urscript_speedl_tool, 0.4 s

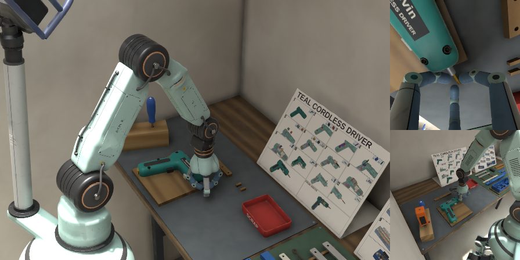R 33 1244 1349, 4 100 -6, 91 -6 -41, 17, tips 0 -17 132, 15 9 132, -15 7 132. Base. Camera 1263, 0 59 80, 100 0 0

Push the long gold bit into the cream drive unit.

speedl(in_tool([-0.006, 0.011, 0.001, 0.01, 0.00, -0.08]), a=5)
rq_move(223)
set_thumb([0.000, 0.000, 0.000])
set_index([0.000, 0.000, 0.000])
set_middle([0.000, 0.000, 0.000])
set_base([0.000, 0.000, 0.000])
